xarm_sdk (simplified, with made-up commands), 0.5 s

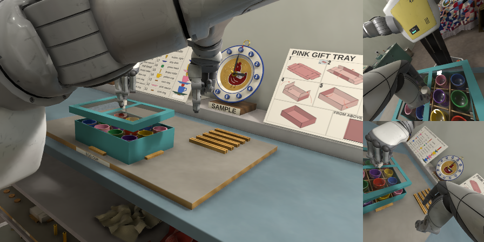R 492 -244 179, 0 -1 -100, 97 23 0, 29, tips 13 19 134, 16 82 136, 7 47 80, -11 44 71. L 527 -9 145, 0 0 -100, 94 33 0, 9, tips 16 -33 134, 17 -67 135, 7 -48 68, -11 -47 60. Camera -190 -458 349, 90 33 -29, 36 -93 7
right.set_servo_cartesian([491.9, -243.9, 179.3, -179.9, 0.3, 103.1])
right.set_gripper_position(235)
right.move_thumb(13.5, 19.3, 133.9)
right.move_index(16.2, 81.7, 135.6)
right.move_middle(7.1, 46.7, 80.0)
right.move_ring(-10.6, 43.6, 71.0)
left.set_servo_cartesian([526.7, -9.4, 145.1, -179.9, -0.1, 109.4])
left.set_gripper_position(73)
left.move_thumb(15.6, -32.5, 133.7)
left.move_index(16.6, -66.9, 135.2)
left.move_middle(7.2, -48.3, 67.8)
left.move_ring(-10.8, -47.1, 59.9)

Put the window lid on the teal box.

right.set_servo_cartesian([491.7, -243.4, 179.1, -179.9, 0.4, 103.1])
right.set_gripper_position(234)
right.move_thumb(13.0, 18.5, 133.9)
right.move_index(16.3, 81.3, 135.5)
right.move_middle(7.1, 46.7, 80.1)
right.move_ring(-10.6, 43.4, 70.4)
left.set_servo_cartesian([518.8, -23.8, 133.7, -179.8, -0.3, 104.0])
left.set_gripper_position(0)
left.move_thumb(17.3, -47.8, 129.4)
left.move_index(19.6, -52.7, 130.6)
left.move_middle(7.2, -48.3, 67.7)
